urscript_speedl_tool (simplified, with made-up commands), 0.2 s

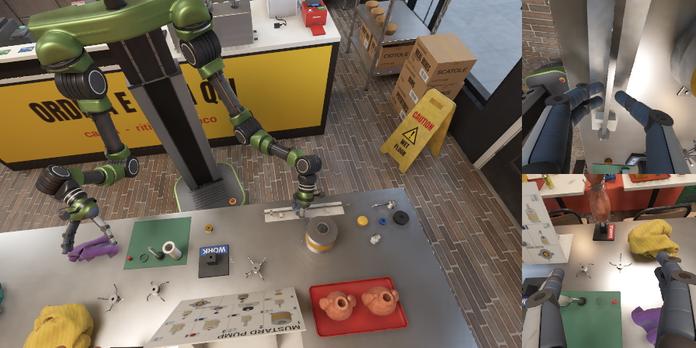R -618 767 282, 11 62 -78, -99 0 -14, 126, tips 0 -75 146, 12 74 147, -12 74 147. L 73 999 494, -20 98 -2, 8 0 -100, 16, tips 0 17 145, 12 -16 147, -12 -16 147. Base. Camera 1830, -7 82 57, 100 8 0

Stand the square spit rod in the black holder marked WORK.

right: speedl(in_tool([0.000, 0.000, 0.000, 0.00, 0.00, 0.00]), a=5)
right: rq_move(0)
right: set_thumb([0.000, 0.000, 0.000])
right: set_index([0.000, 0.000, 0.000])
right: set_middle([0.000, 0.000, 0.000])
left: speedl(in_tool([0.000, 0.000, 0.000, 0.00, 0.00, 0.00]), a=5)
left: rq_move(242)
left: set_thumb([0.000, -0.014, 0.000])
left: set_index([0.000, 0.015, 0.001])
left: set_middle([0.000, 0.015, 0.001])
set_base([0.000, 0.000, 0.00])
